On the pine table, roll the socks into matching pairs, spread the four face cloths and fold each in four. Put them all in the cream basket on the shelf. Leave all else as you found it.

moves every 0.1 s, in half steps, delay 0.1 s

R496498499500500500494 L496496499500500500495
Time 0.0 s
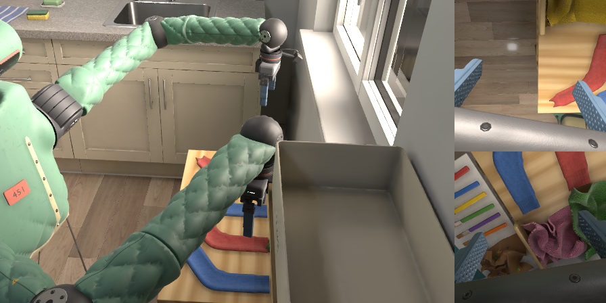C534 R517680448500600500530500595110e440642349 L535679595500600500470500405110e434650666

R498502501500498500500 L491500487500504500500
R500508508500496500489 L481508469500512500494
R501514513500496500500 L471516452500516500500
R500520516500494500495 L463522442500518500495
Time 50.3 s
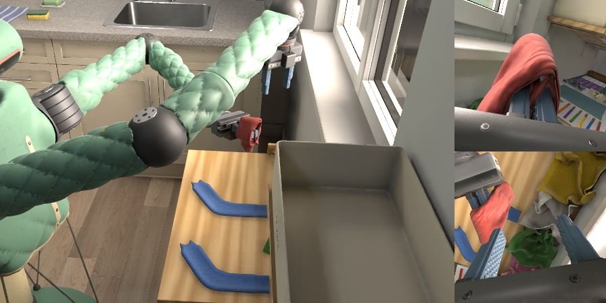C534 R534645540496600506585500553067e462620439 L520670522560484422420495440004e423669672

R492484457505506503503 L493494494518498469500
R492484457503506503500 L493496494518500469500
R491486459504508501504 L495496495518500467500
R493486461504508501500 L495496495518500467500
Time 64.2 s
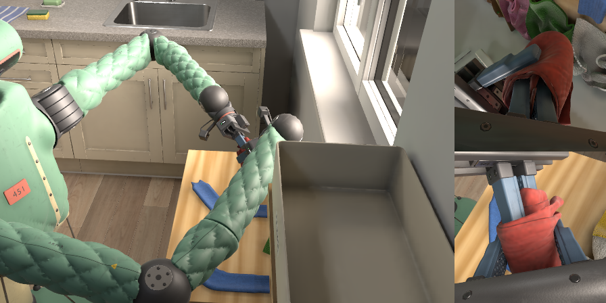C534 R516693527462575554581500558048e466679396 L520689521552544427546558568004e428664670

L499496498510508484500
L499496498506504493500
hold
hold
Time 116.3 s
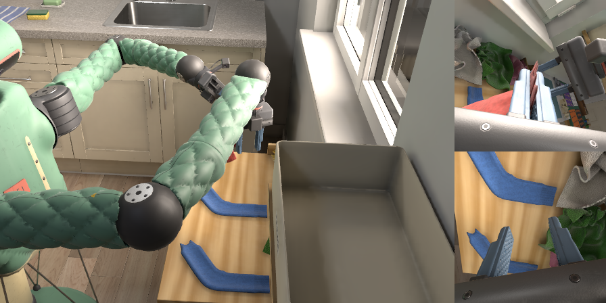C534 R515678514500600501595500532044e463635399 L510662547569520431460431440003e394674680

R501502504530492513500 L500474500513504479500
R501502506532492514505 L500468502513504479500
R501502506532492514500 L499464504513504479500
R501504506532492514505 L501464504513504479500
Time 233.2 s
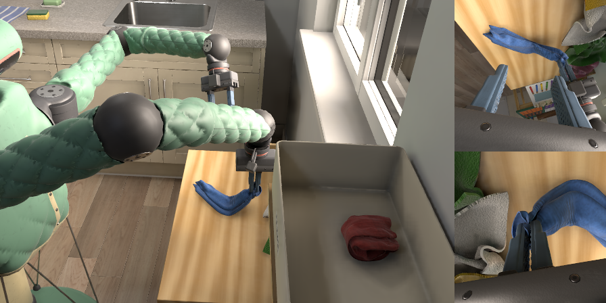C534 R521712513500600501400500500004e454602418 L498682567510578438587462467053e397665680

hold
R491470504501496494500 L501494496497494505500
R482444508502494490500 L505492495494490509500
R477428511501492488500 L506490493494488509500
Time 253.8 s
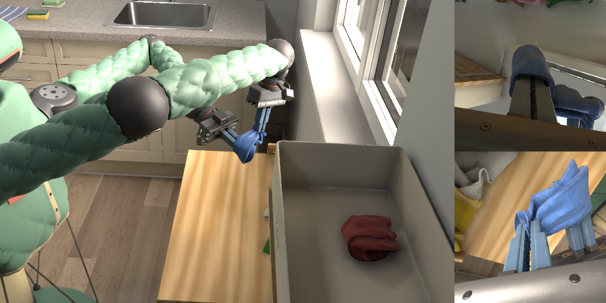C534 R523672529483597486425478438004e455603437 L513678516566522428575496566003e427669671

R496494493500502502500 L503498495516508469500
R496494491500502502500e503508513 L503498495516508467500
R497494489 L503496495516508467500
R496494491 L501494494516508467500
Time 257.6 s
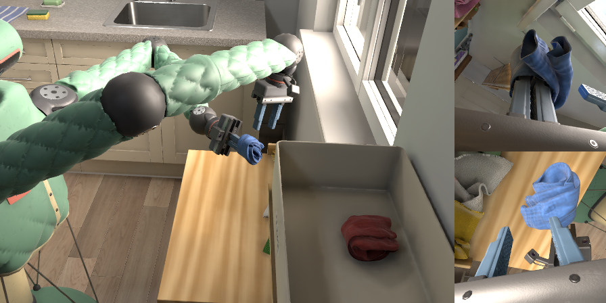C534 R526665523480597486420475445053e453600435 L516677513560495420537413533003e429671670

R499478498500500498505 L499494496486502517500
R497488495503500497500 L499496496483502520500
R494496490506500493505 L497496495482502524500
R490502483508500492500 L498496493481502528500
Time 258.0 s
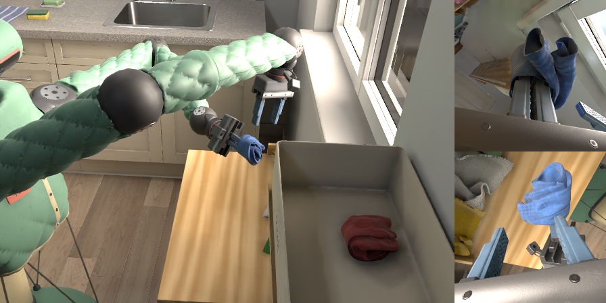C534 R526662522482598488420478444062e452598433 L516677512559495420551425543003e430671669

R487502476506500491505 L498494493481504528500
R485504470506500491500 L499494496481504528500
R481504469508500492506 L499494496481502526500
R481506467509500490500 L499496496481502526500
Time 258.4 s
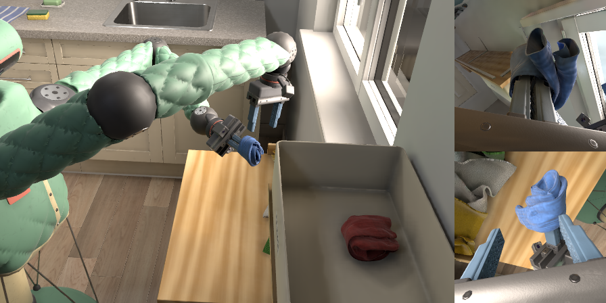C534 R524663518488599492419485443074e450596425 L516677512559496419564441549003e430672669

R482506465509500490505 L498496493479504528500
R481506467506500491500 L499494496479504526500
R482504471506500491506 L499496496481504526500
R487502478506500491500 L497494495481502526500
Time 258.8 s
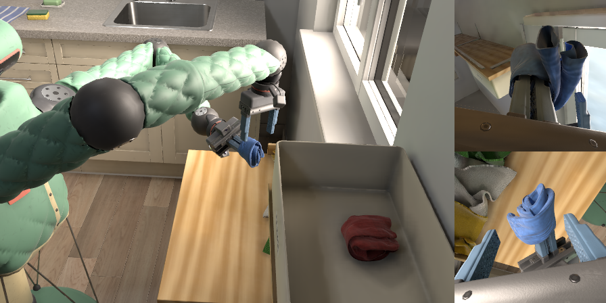C534 R520665511494600497418494443085e447593413 L517677511558495418575462555003e431672669

R490500483508500494500 L497496495482502524500
R492498490 L497496497488502516500
R497498495502500499500
L499494498500500502500
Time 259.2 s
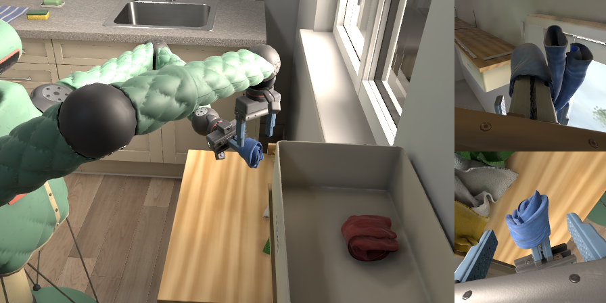C534 R519666508498600501418499443084e445592406 L517677511557495418580479557003e431673669

L499496498
R497496497
hold
L497494497
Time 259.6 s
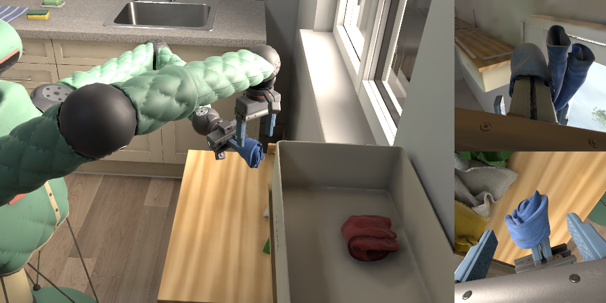C534 R519666508499600502418500443084e445592406 L517677511557495418580479557003e431673669

hold
R499498498
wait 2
R497496497
hold
R496498499
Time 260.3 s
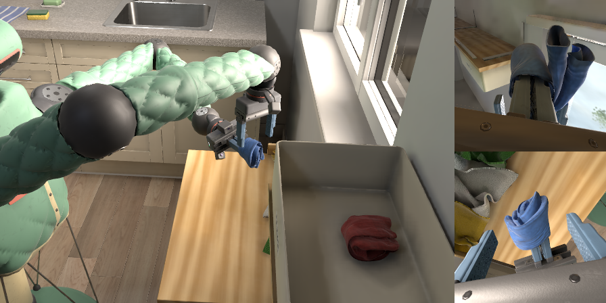C534 R519666508498600502418500443084e445592406 L517677511557495418580479557003e431673669

R500510502
R503526503
R503538503
R503544505
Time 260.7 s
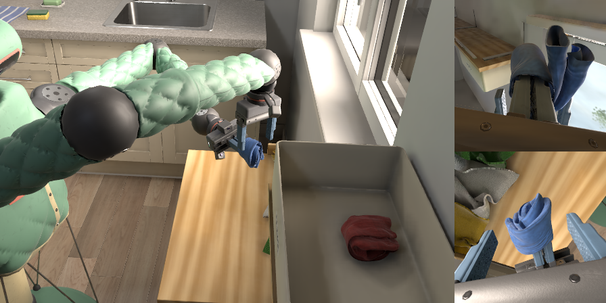C534 R520671509498600501418500443084e447594406 L517677511557495418580479557003e431673669

R500542502
R498538500500500500497
R499528498
R496522499e511514515
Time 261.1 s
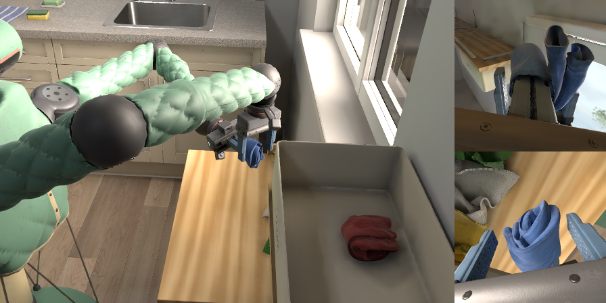C534 R520679509498600501418499443084e449597407 L517677511557495418580479557003e431673669

R496514499500500498486e509510514
R494506499500500498473e510512511
R495500495
R493500494500500500490
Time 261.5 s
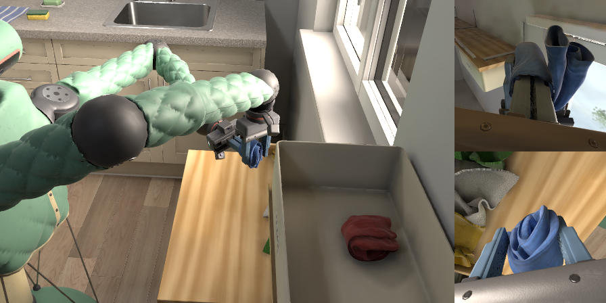C534 R520682509499600502418500443054e449597407 L517677511557495418580479557003e431673669

R493498494500500500490
R493498496500500500492 L497496497500500498500
L497496497507500489500
R496498499500500500495 L497494497515500479500
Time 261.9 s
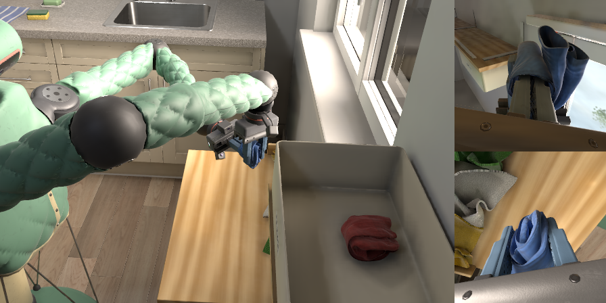C534 R519682508499600502418500443037e448597406 L517677511557495418579478557003e431673669

L499494498519498474500
R498496501500502500490 L499494498519498474500
R496496499 L499496496515498479500
R494498501500500500490 L499496496513498482500
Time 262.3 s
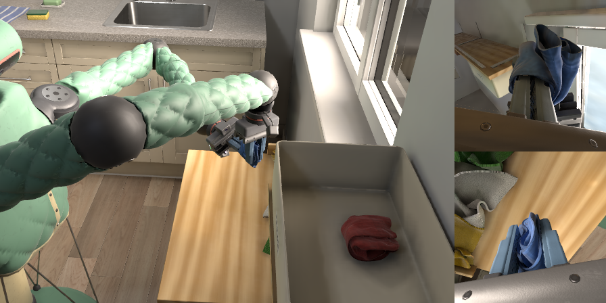C534 R520682508499600502418500443024e448597406 L517677511557495418573458553003e431672669

R492498498 L499496496510500486500
L499494494509500488500
L499494494506500491500
R495496503500500502497
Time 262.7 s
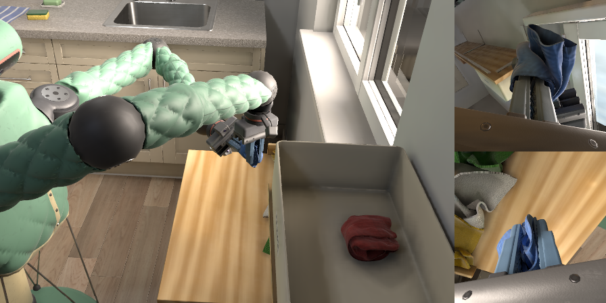C534 R519682508500600502418500443017e448597405 L516677511557495418569448551003e431672669

R493498502500500502497
R495498503500500500497
hold
hold
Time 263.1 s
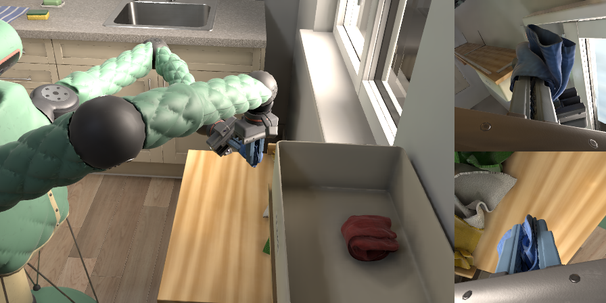C534 R519682508500600501418501443016e448597405 L516677511557495418568448551003e430672669

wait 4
L497496495500502500510
L497496497498502501509
L497494497495502505500
L496494499494500509500
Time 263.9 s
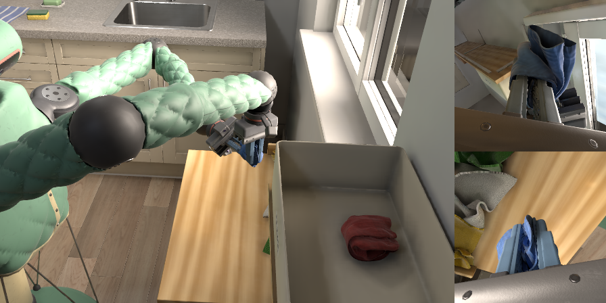C534 R519682508500600501418500443015e448597406 L516677511557495418570450551011e430672669

L496496501493500513500
L493496502493500513500
L492496506491502510500
L490496508491502510500
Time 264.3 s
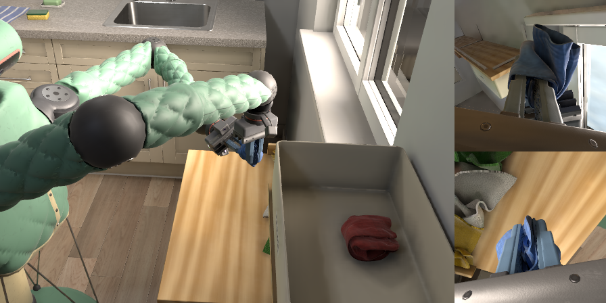C534 R519682508499600501418500443015e448597406 L515677512557495418573458554011e429672670

R497496497 L489496512493500511500
L486496513494500509500
L484496515494500507500
L484496517496500507500
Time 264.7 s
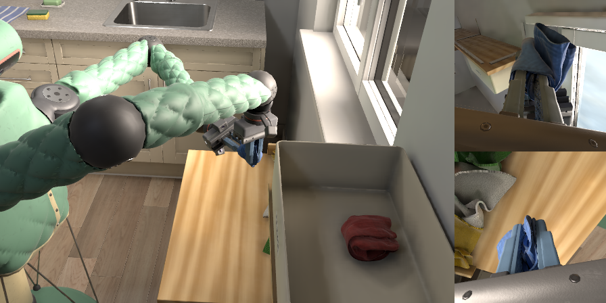C534 R519682508499600501418500443014e448597406 L514678515557495418576466555012e425671671

L483496519496500507500
L481498520497500505500
L481498520497500503500
L480496522497500503500
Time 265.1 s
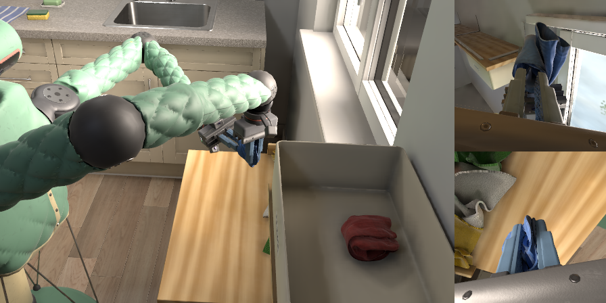C534 R519682508499600501418500443014e448597406 L510678520557495418578471556012e419668674

L481496520
L484496517
L488496507
hold
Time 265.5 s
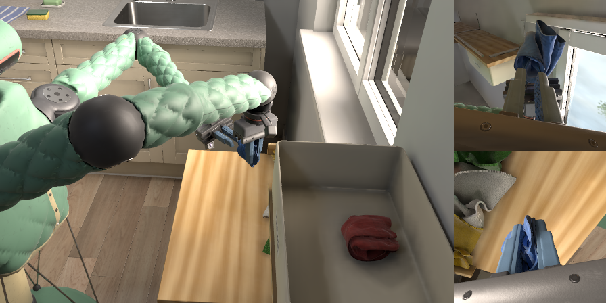C534 R519682508499600501418500443014e448597406 L507678524557495418578473556012e412666676

hold
L499496496
hold
hold
R496466493500486500500
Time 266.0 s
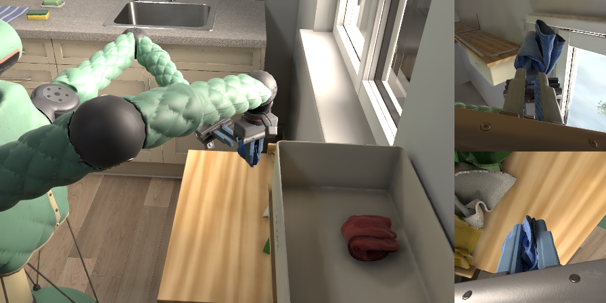C534 R519682508499600501418500443014e448597406 L507678525557495418578473556012e411665677

R495436486498470500500
R496410483498464500500
R494402482500464500500
R495396478500466498500
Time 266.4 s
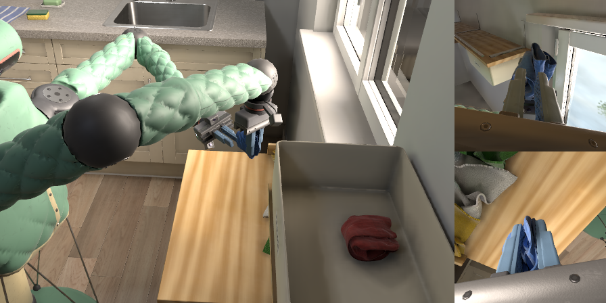C534 R518672506499600500428500430014e446595403 L507678525557495418578473556012e411665677

R496404474499466498500
R496412472497466497500
R497416468497466497500
R499420463497466495500
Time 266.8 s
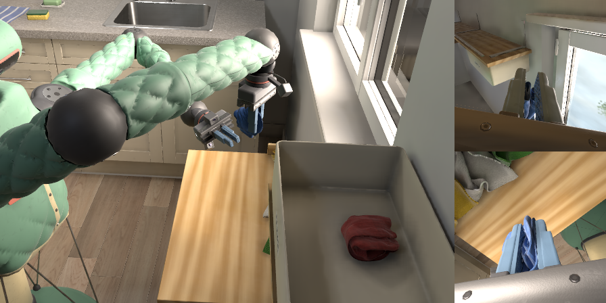C534 R518652501501600499448500415014e442591399 L507678525557495418578473556012e411665677

R497424460499466496500
R498424456497466495500e487490485
R499422454497466495500e487488486
R497424454497466495500
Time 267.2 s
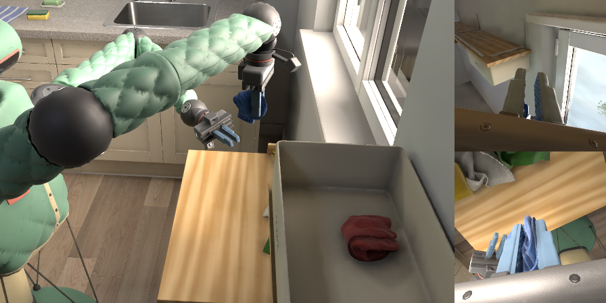C534 R518636493504600498471500404014e438587394 L507678524557495418578473556012e411665677

R498428450497466495500
R500434449497466495500
R501436445497466495500
R501442445497466495500
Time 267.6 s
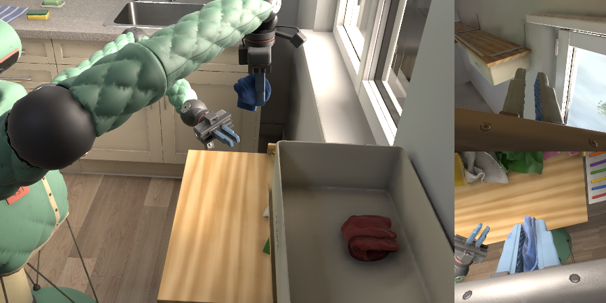C534 R519619482509600498498498400014e433585386 L507678525557495418578473556012e411665676

R501446447498466493500
R500454449498466493500
R501460447497466495500
R505466446495468495500
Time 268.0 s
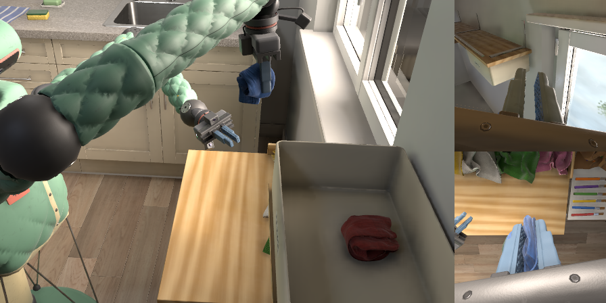C534 R519610472513599498520496402014e430585381 L507678524557495418578473556012e411665677

R509470445493470494500
R512472443494470492500e497506485
R516472442492470492500
R520472441492470492500
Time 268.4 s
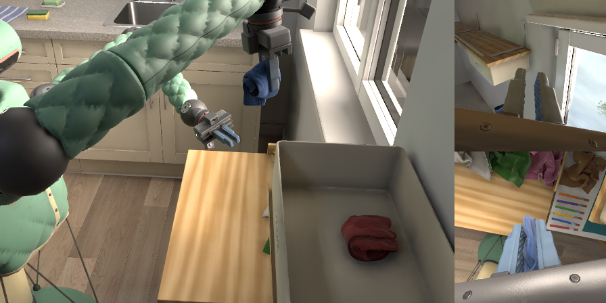C534 R522604461517598498541491409014e428586374 L507678524557495418578473556012e411665677

R527474439492470492500
R532476438492470492500
R533478440491472494500
R535480441492472492500
